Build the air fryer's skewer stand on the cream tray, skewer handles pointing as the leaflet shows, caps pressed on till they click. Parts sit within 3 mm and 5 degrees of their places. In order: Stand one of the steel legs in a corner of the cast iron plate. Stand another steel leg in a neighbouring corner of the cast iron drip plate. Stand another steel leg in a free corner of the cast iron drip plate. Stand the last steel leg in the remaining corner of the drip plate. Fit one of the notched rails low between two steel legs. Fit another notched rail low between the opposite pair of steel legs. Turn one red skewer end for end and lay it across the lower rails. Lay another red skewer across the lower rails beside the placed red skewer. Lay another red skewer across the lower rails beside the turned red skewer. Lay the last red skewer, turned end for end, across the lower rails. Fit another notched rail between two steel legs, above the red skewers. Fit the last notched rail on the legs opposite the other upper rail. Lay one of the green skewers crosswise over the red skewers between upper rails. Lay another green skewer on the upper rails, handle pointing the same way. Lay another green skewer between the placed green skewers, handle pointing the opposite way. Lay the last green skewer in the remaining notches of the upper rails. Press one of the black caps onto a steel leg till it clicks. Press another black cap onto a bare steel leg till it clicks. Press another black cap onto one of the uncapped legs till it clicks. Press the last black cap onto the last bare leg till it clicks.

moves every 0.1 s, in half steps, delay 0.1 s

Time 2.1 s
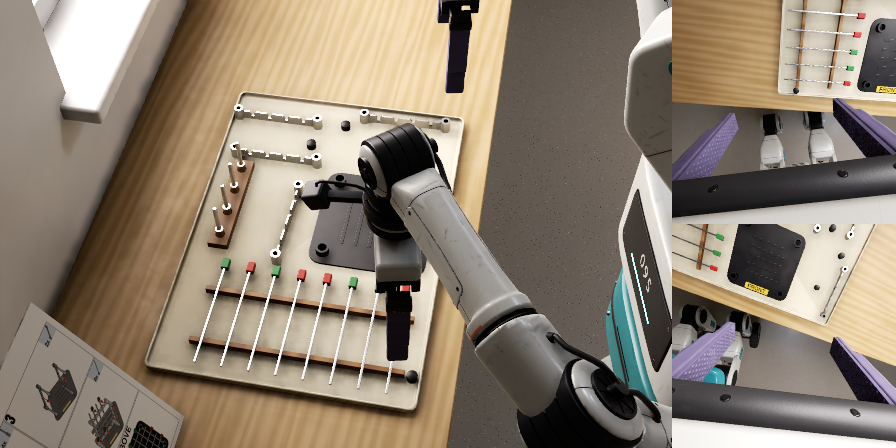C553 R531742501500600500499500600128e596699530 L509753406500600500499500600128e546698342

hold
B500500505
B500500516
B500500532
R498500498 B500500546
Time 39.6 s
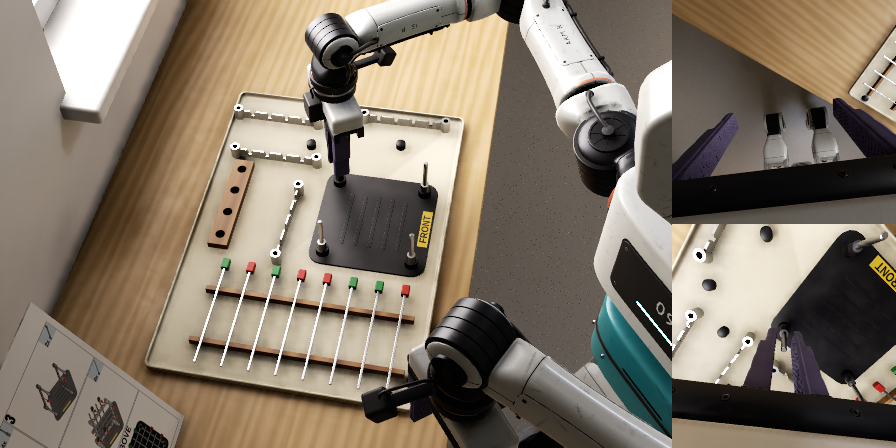C553 R491802504500600500531500405020e560739532 L522753355500600500456500590128e584699313

R500446500
R498448500
R483464508500508500500
R459484521500522498500
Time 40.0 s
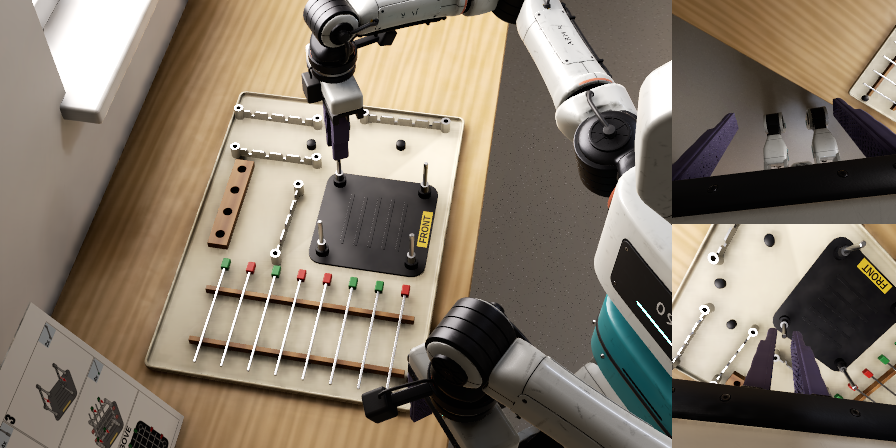C553 R489792505499600500529500404020e558739531 L523753355500600500456500590128e584699313

R431504536500538498500
R401518548500554500500
R399544550500556500500
R418584540502544502500
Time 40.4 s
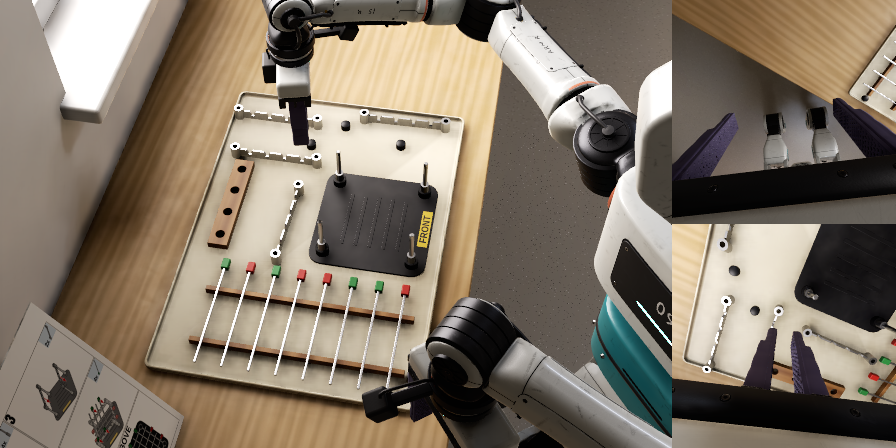C553 R468799515501600498490498401020e543744525 L522754355500600500456500590128e584699313

R448596528504528502500
R476576515502514502500
R491550507
R498530504
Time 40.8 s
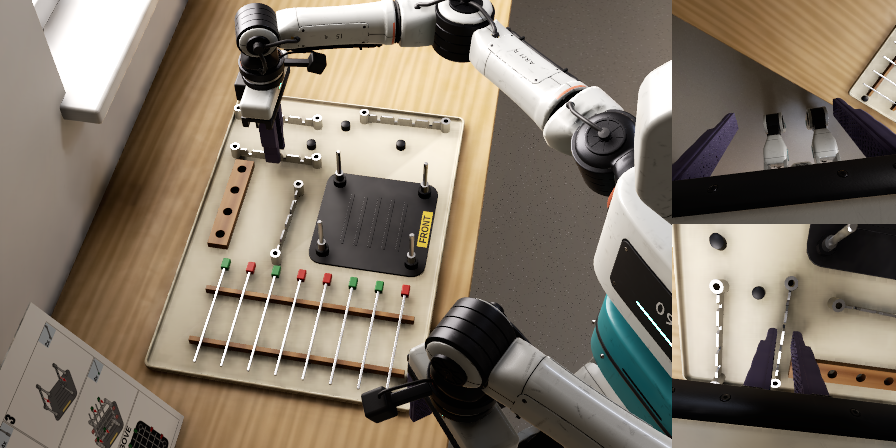C553 R464814518501600499480499402020e538748522 L522753355500600500456500590128e584699313

R500516500502500502500
hold
hold
hold
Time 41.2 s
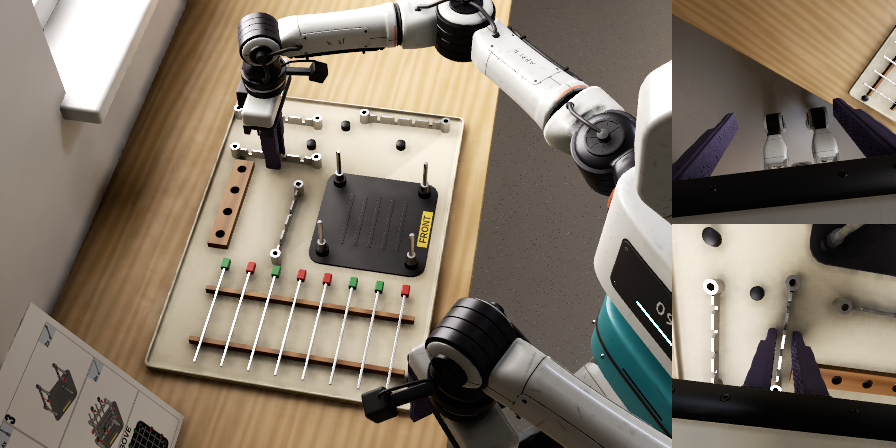C553 R464815518500600500480500402020e539748522 L522753355500600500456500590128e584699313

R500500500500500500480
hold
hold
hold
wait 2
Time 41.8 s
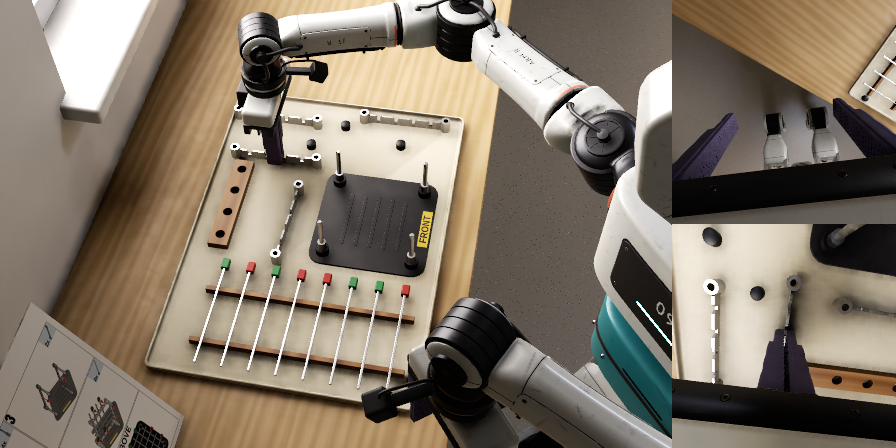C553 R464815518500600500480500402003e539748522 L522753355500600500456500590128e584699313

R500496500
R500476500
R500450500
R500420500
R504400499
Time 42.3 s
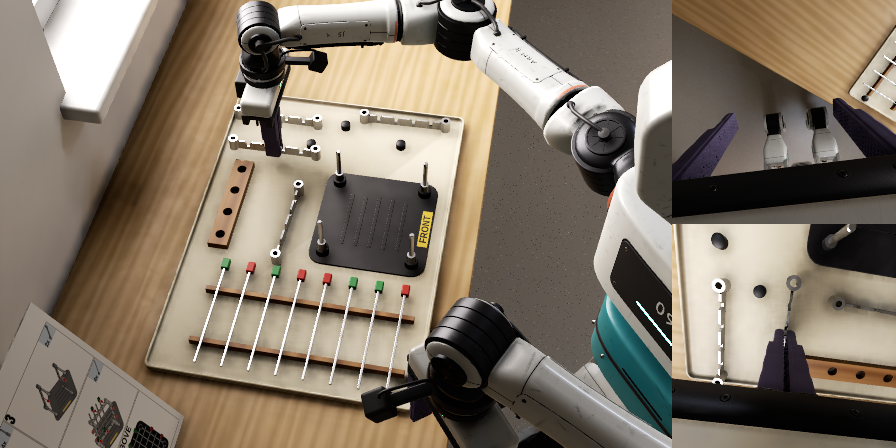C553 R464805518500600500480500402003e538747522 L522753355500600500456500590128e584699313

R525408491
R549430482
R574462473
R595490464e581476542
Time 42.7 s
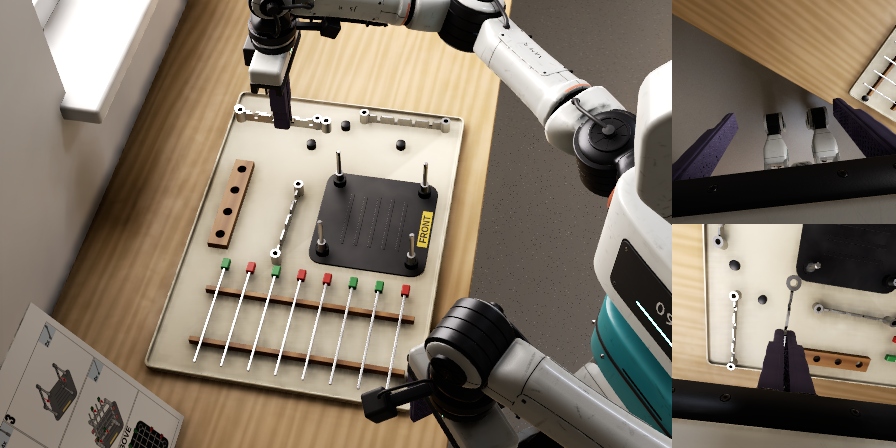C553 R473789514499600501480500402003e545743526 L522754355500600500456500590128e584699313

R606502459e588482539
R608502457e589486531
R606502459e582484522
R597502462
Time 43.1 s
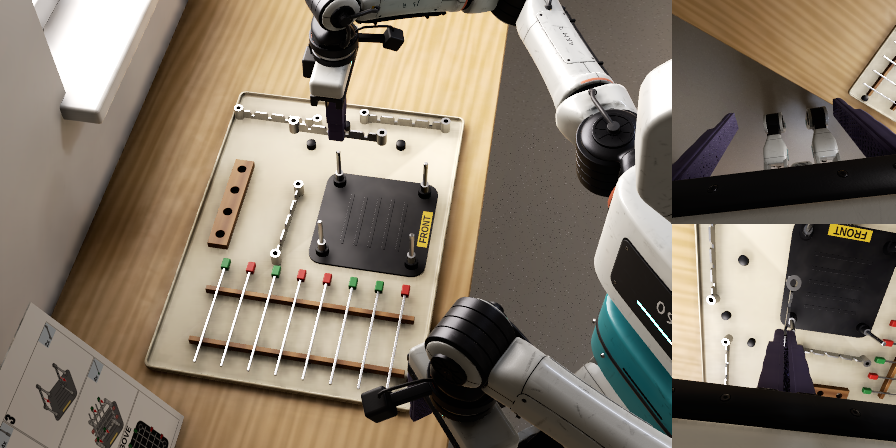C553 R496789505499600501480500402003e564739533 L522754355500600500456500590128e584699313

R572500471
R547502480
R524512489
R507518495
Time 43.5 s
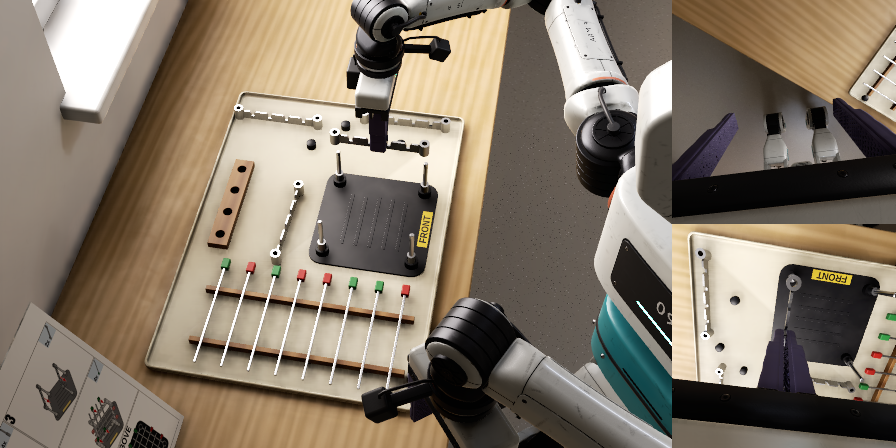C553 R507790501500600500480500402003e573738534 L522753355500600500456500590128e584699313

R500512500
hold
R500500500
hold
hold
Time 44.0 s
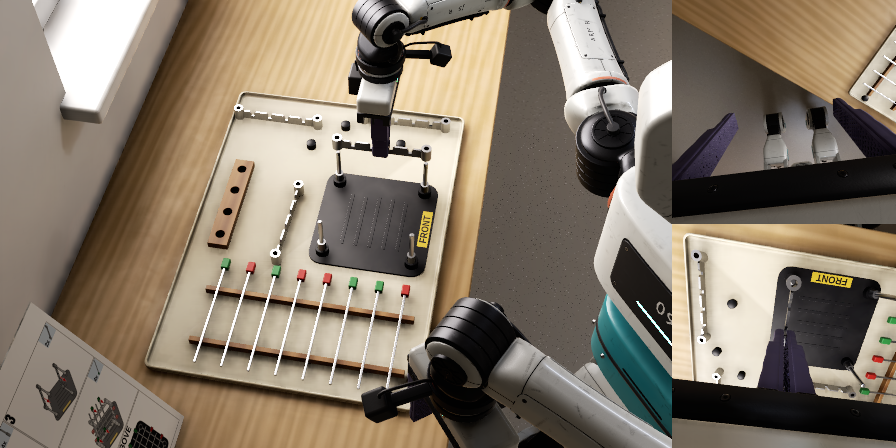C553 R507792500500600500480500402003e573738534 L522753355500600500456500590128e584699313

R502504500
R502510500
R500512500
R500510500
R500510498
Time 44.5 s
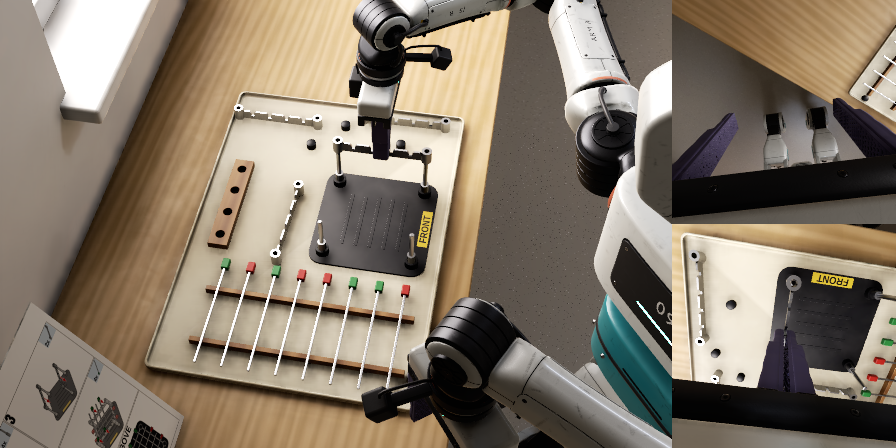C553 R508794501500600500480500402003e574737534 L522753355500600500456500590128e584699313

R500512500
R500512500
R500508500
R500504500
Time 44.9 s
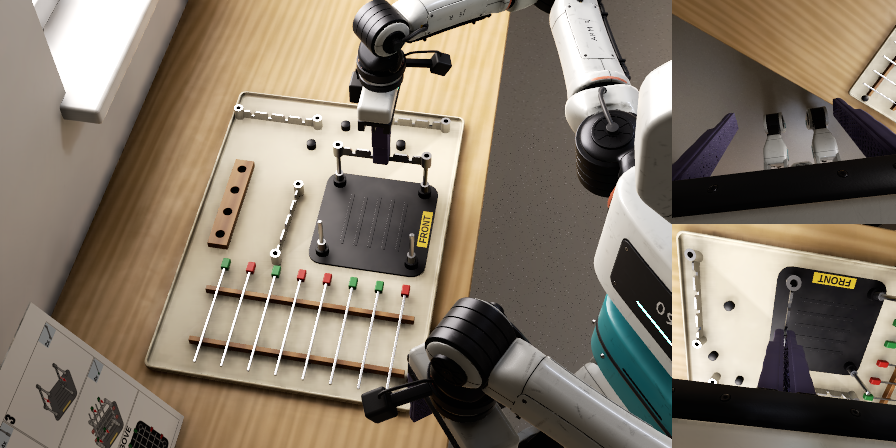C553 R508796500500600500480500402003e574737534 L522753355500600500456500590128e584699313

hold
hold
R500514500
R500528500
